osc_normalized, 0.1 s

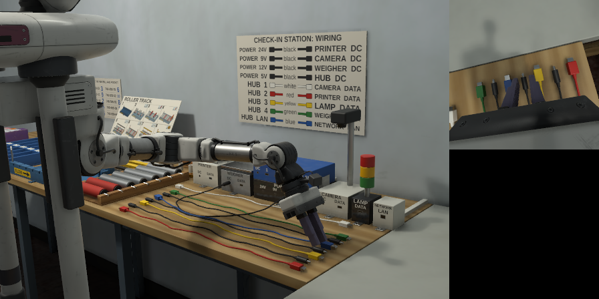R 649 -374 36, 0 -49 -87, -100 1 0, 21. Base. Camera -360 -1030 523, 71 67 -21, 68 -73 -4

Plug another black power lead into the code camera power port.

[0.003, 0.004, -0.016, 0.000, 0.000, 0.000, 0.61, 0.000, 0.000, 0.000]
